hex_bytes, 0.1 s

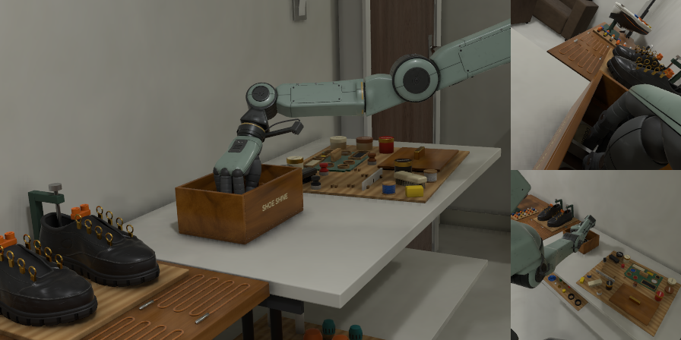R -49 438 1404, -1 100 -8, -55 -7 -83, 0, tips 20 48 149, 30 66 150, 8 66 149, -13 52 67. Base. Camera 481, -1 24 97, 100 5 0

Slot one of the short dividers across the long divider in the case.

800800800800800800FF68008008007F38117FE7F2810801800800800800800800
